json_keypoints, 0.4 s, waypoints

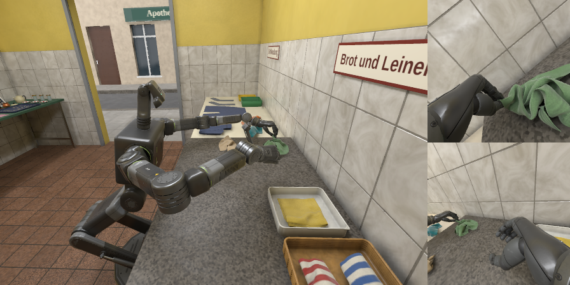R 620 -136 161, 4 77 -64, 99 4 11, 42, tips 15 19 124, 21 75 125, 4 75 125, -13 76 121, -27 78 109. L 810 326 56, 51 -17 -84, -81 25 -54, 0, tips 13 -44 124, 21 -51 126, 5 -50 125, -13 -47 121, -28 -49 109. Base. Camera 381 -968 604, 1 91 -41, 100 -3 -3
{"right": {"points": [615.2, -228.6, 237.4, 589.0, -137.4, 157.7, 650.3, -134.7, 164.6], "thumb": [14.8, 18.6, 124.2], "index": [20.9, 75.3, 125.1], "middle": [4.1, 75.3, 125.2], "ring": [-12.6, 75.7, 121.2], "little": [-27.4, 77.7, 109.2]}, "left": {"points": [749.2, 345.8, 157.6, 802.2, 328.4, 50.8, 818.4, 323.3, 61.5], "thumb": [13.5, -43.9, 124.1], "index": [21.5, -51.3, 125.9], "middle": [5.5, -50.4, 125.2], "ring": [-12.5, -47.4, 121.1], "little": [-27.9, -49.2, 109.1]}, "base": [0.0, 0.0, 0.000]}

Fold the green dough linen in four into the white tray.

{"right": {"points": [615.0, -228.6, 237.6, 588.8, -137.4, 157.9, 650.2, -134.7, 164.9], "thumb": [14.9, 18.8, 124.3], "index": [20.9, 74.9, 125.1], "middle": [4.1, 74.9, 125.2], "ring": [-12.6, 75.2, 121.1], "little": [-27.1, 77.5, 109.1]}, "left": {"points": [738.4, 339.6, 194.4, 791.3, 322.7, 87.6, 807.5, 317.7, 98.3], "thumb": [20.1, -78.2, 104.6], "index": [18.5, -29.7, 115.0], "middle": [5.1, -40.7, 119.9], "ring": [-12.5, -47.3, 121.1], "little": [-27.9, -49.1, 109.1]}, "base": [0.0, -0.1, 0.000]}
